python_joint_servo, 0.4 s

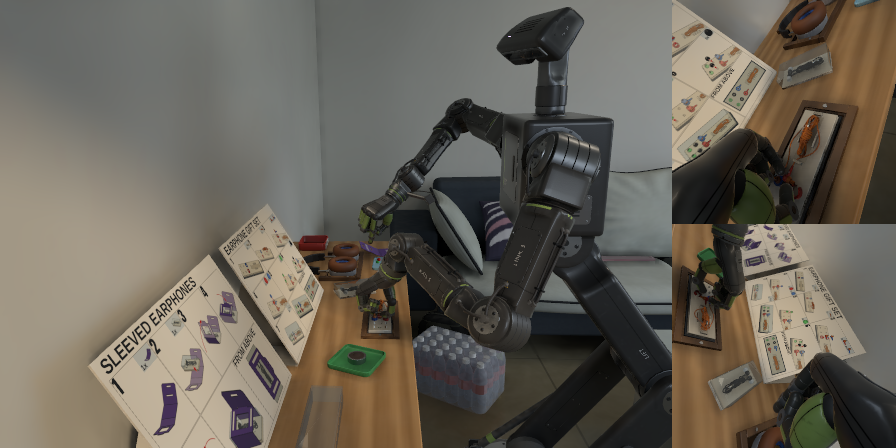R joints -59 113 26 123 13 -13 57, 443 -245 138, 34 -1 -94, 59 78 20, 0, tips 21 44 80, 17 47 124, 6 44 75, -10 41 66, -22 39 60. L joints 21 20 -48 111 18 -78 22, 401 29 15, -6 4 -100, -85 53 8, 4, tips 18 -34 107, 18 -61 108, 7 -44 75, -10 -40 66, -22 -39 59. Torso joints 424. Base. Camera 310 1217 567, 15 -96 -25, -99 -15 -3
right.servo_j([-1.022, 1.977, 0.460, 2.140, 0.229, -0.224, 0.991])
right.gripper.move(0.000)
right.move_thumb(0.021, 0.044, 0.080)
right.move_index(0.017, 0.047, 0.124)
right.move_middle(0.006, 0.044, 0.075)
right.move_ring(-0.010, 0.041, 0.066)
right.move_little(-0.022, 0.039, 0.060)
left.servo_j([0.360, 0.352, -0.837, 1.940, 0.309, -1.362, 0.385])
left.gripper.move(0.004)
left.move_thumb(0.018, -0.034, 0.107)
left.move_index(0.018, -0.061, 0.108)
left.move_middle(0.007, -0.044, 0.075)
left.move_ring(-0.010, -0.040, 0.066)
left.move_little(-0.022, -0.039, 0.059)
torso.move(0.424)
base.move(0.000, 0.000, 0.000)

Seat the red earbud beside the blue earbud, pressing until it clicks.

right.move_index(0.017, 0.049, 0.125)
right.move_middle(0.006, 0.043, 0.075)
right.move_ring(-0.010, 0.040, 0.066)
left.servo_j([0.341, 0.356, -0.845, 1.959, 0.293, -1.366, 0.395])
left.move_thumb(0.018, -0.033, 0.107)
